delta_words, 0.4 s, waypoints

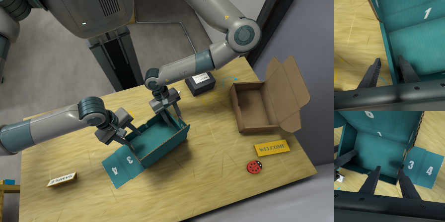R -178 715 204, 25 97 -4, -70 15 -70, 50. L -1 811 313, 30 89 -34, -85 9 -52, 50. Base. Camera 836, -5 91 41, 100 5 0

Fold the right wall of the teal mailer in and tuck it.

R left 138 down 28 near 97 tipaway 2 cw 9 tipleft 10 L left 12 down 17 near 13 tipaway 4 ccw 1 tipleft 7 B500500500
